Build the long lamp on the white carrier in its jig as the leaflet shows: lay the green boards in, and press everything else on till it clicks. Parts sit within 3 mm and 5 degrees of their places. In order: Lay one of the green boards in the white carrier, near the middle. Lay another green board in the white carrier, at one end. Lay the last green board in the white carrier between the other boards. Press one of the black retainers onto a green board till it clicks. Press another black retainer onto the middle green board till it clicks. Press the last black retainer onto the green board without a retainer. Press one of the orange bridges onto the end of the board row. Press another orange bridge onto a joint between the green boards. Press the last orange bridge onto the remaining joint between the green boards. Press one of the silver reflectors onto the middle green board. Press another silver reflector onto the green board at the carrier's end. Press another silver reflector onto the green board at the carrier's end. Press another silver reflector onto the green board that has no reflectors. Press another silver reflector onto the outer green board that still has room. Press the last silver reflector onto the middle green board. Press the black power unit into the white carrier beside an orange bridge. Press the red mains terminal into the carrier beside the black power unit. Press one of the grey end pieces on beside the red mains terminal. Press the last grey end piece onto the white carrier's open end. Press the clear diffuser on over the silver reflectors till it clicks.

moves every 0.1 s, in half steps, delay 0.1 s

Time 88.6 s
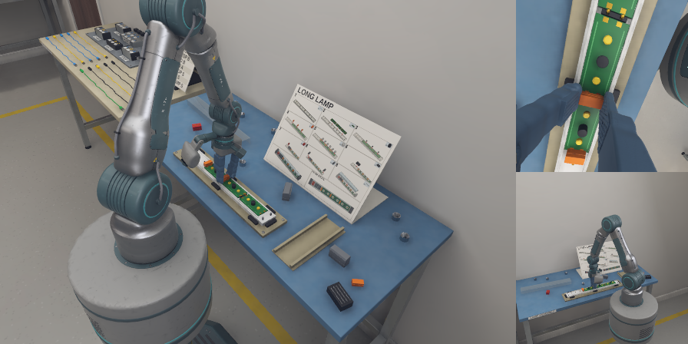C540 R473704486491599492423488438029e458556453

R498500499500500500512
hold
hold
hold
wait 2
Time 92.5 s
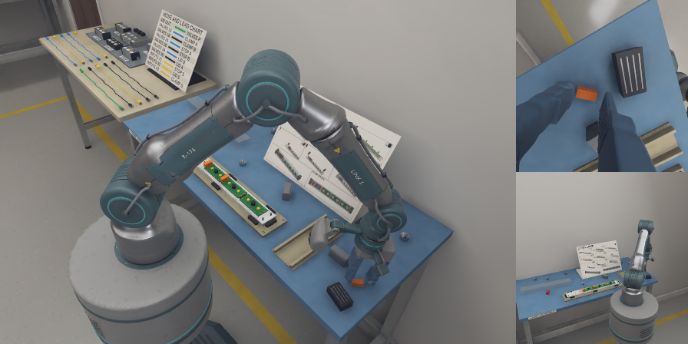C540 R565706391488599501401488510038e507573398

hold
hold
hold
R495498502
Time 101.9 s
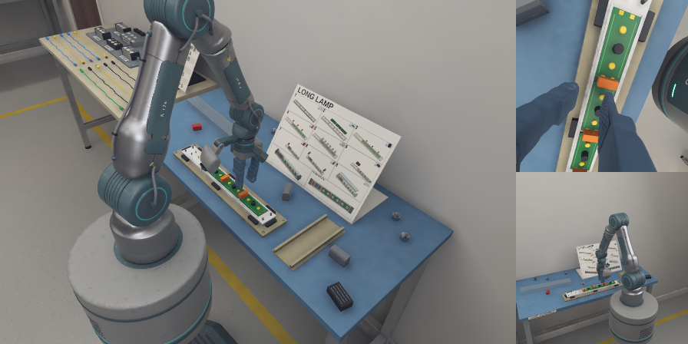C540 R491698477492599493423489438033e464553443

R514498612
R512498613
R507498613
R504500611
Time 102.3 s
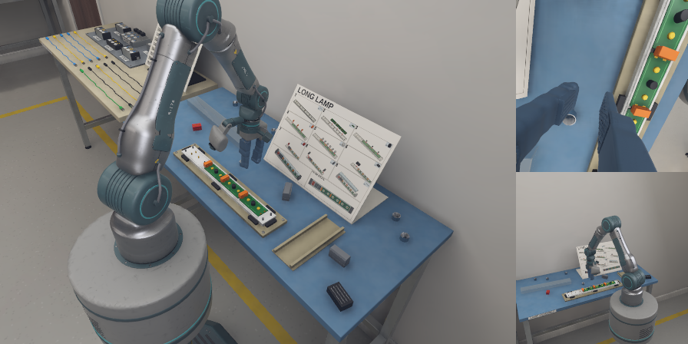C540 R494698501491599492423488438033e466560456

R501502612
R499504611
R499504611
R508504611
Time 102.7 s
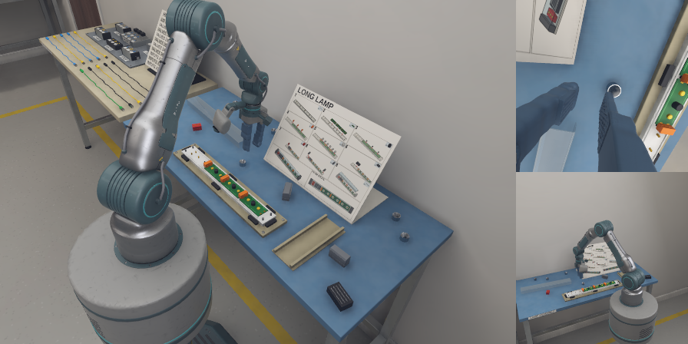C540 R495698526491599492423488438033e466570469

R520504610
R539506602
R558508591503498499500
R578510578
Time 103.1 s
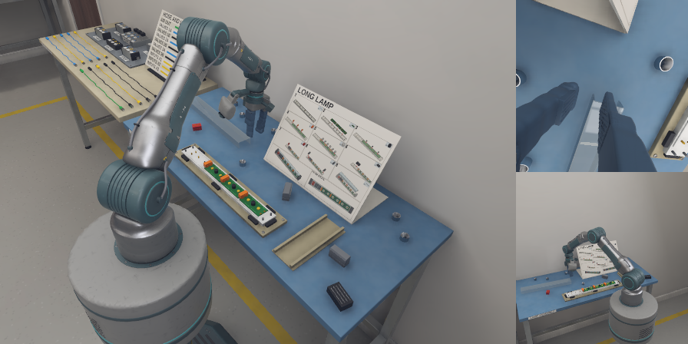C540 R499700551491599492423488438033e469586483

R586512566
R572520548
R550526529
R525516512
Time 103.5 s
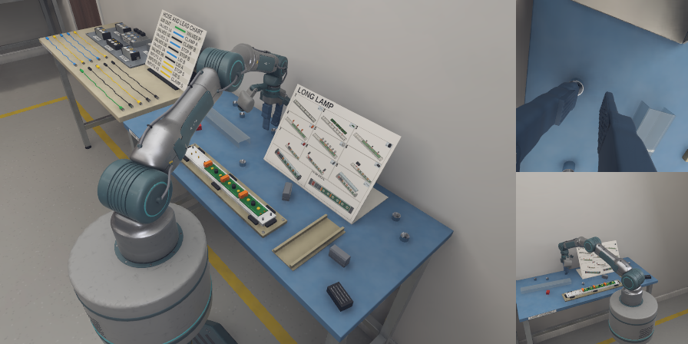C540 R515703566491599492423488437033e477609491

hold
R502496496
R502498496503500499500
hold
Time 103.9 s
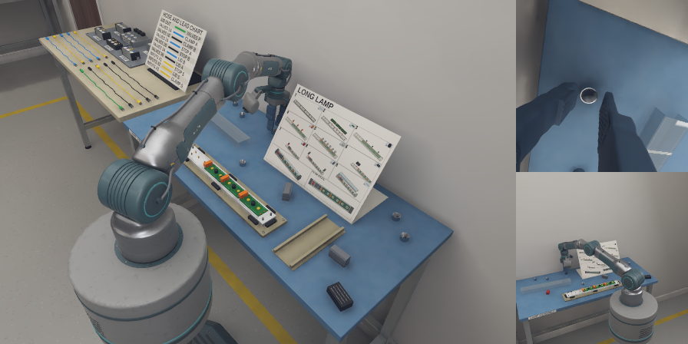C540 R518705568492599492423489437033e479615492

hold
hold
hold
R498496495
hold
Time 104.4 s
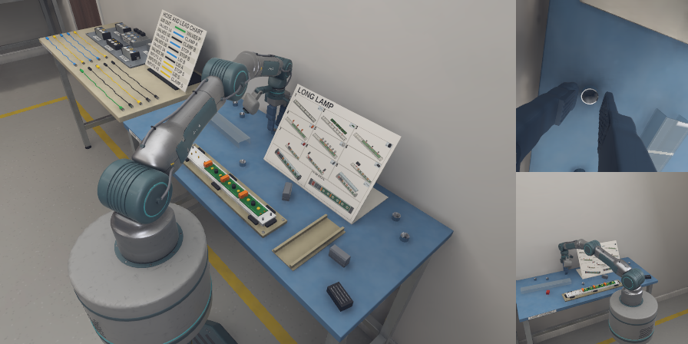C540 R518706568492599493423489437033e479615492

R500494496
R500496496
hold
hold
R501502494
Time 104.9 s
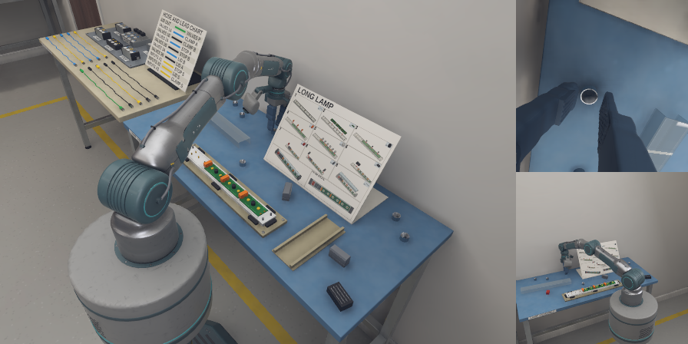C540 R518705568492599493423489437033e479614492

R501508494
R501516494
R502520496
R503518499
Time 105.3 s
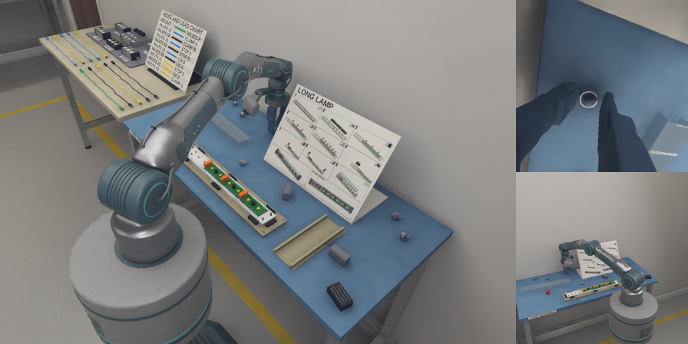C540 R519708567492599493423489437033e479615492

R504510500
hold
hold
R499496497500500500467
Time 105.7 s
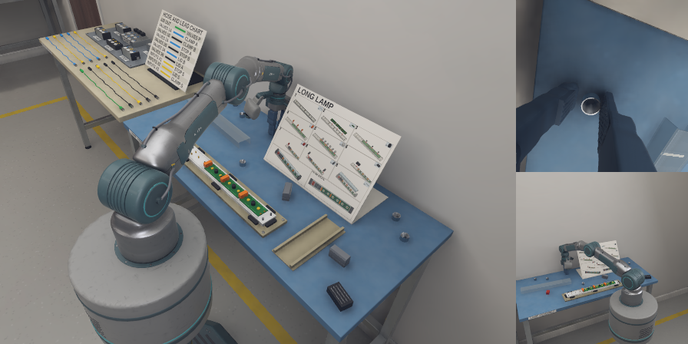C540 R520711568492599493423489437033e480618493

hold
hold
hold
hold
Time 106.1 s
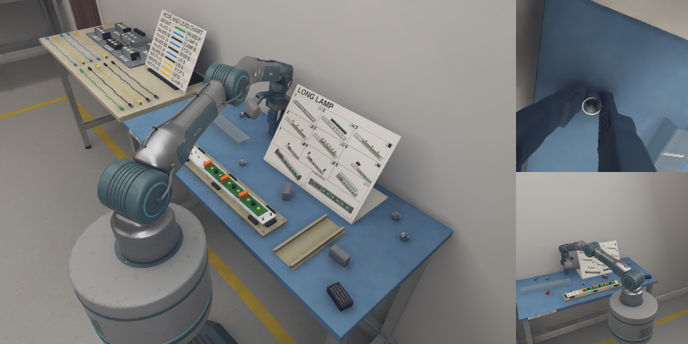C540 R520711568492599493423489437024e480618493

hold
R499482497
R495466496
R477458484
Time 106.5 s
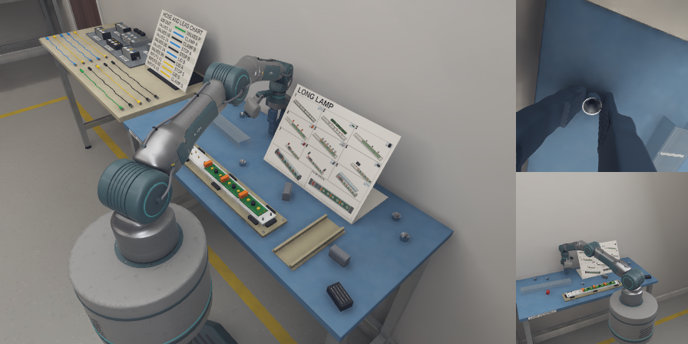C540 R520709568492599493423489437023e480618493

R455462469
R432464451
R420466436
R421472419
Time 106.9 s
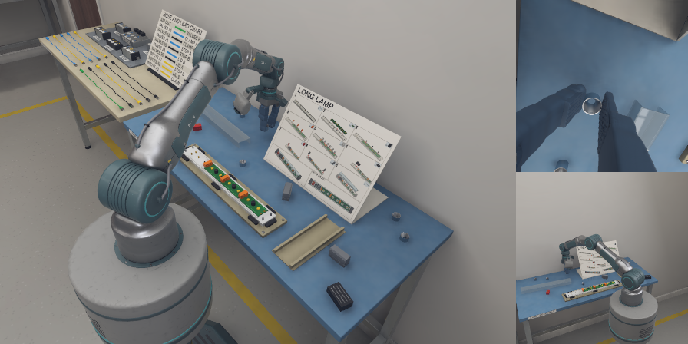C540 R508701561492599494423490437023e475600489

R435478406
R449486395
R458488390
R464492387
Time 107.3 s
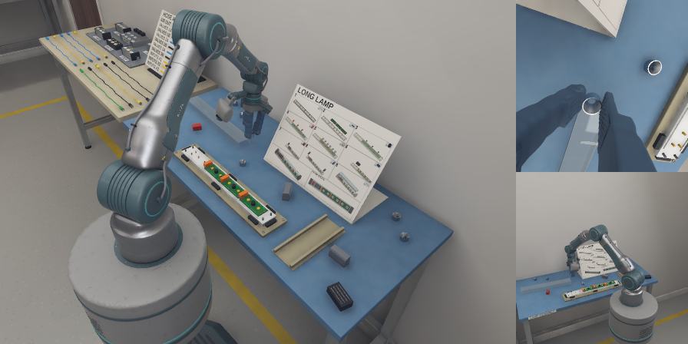C540 R495698540492600494423490437023e467578477

R467492386
R468494387
R469494385
R471494386
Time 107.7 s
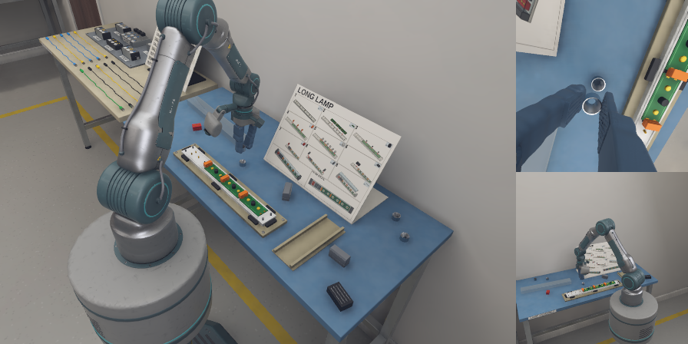C540 R487697516492600494423490437023e462564464

R471494386
R471496386
R473500391
R479510412
